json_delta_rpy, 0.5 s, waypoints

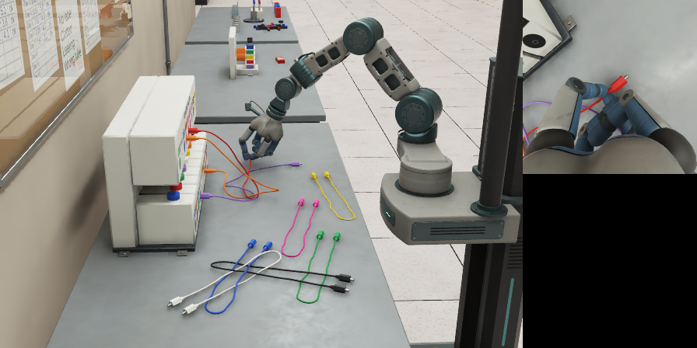R 518 -373 25, 44 -7 -89, -89 -17 -42, 0, tips 0 -18 155, -23 0 94, 0 -3 147, 14 0 122. Base. Camera 564 1698 789, -3 -93 -37, -100 4 -1

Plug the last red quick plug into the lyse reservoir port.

{"arm": {"position": {"x": 2.6, "y": 10.6, "z": 30.4}, "rotation": {"roll": -0.2, "pitch": 14.4, "yaw": 9.6}, "thumb": {"thumb_x": 0.0, "thumb_y": 9.0, "thumb_z": -5.0}, "index": {"index_x": -0.1, "index_y": 0.0, "index_z": 2.8}, "middle": {"middle_x": 0.0, "middle_y": -3.5, "middle_z": -1.4}, "ring": {"ring_x": 3.6, "ring_y": 0.0, "ring_z": -5.9}}}
